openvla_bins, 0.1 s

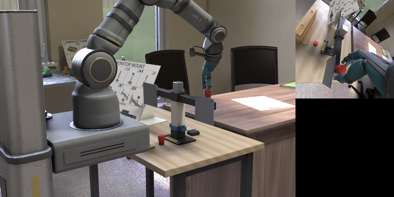R 213 -32 1430, 4 100 0, -1 0 100, 35, tips 13 15 104, 20 64 106, 5 63 105. Base. Camera 514, -2 -98 -22

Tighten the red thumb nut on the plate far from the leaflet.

128 129 128 127 86 118 114 128 128 128 128 128 128 128 128 128 128 128 128
